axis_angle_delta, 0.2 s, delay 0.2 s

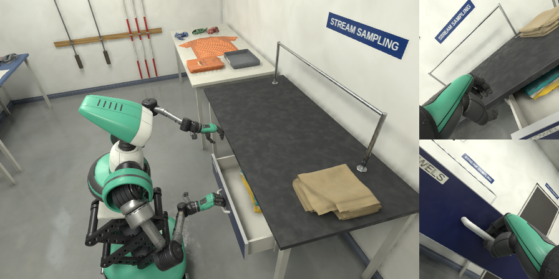R 496 -83 686, 82 -1 -57, 57 1 82, 0, tips 16 41 123, 22 48 122, 5 48 121, -12 52 119, -28 56 109. L 553 204 887, 38 1 -93, -93 -1 -38, 36, tips 15 -21 124, 21 -72 125, 4 -73 125, -13 -73 121, -28 -74 109. Base. Camera 302 -951 1830, 14 77 -62, 97 -23 -7

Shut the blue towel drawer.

right position: 2.7 -0.1 0.2; rotation: 0.83 0.42 -0.36 0.5; thumb: 0.4 3.3 -1.8; index: -0.3 -1.3 -0.7; middle: 0.0 -0.2 -0.1; ring: 0.0 -0.1 -0.1; little: 0.1 -0.6 -0.2
left position: 0.0 0.0 0.0; gripper: 3.6; thumb: 0.0 0.0 0.0; index: 0.0 0.0 0.0; middle: 0.0 -0.1 0.0; ring: 0.0 0.0 0.0; little: 0.0 0.0 0.0
base: 0.0 0.0 0.0
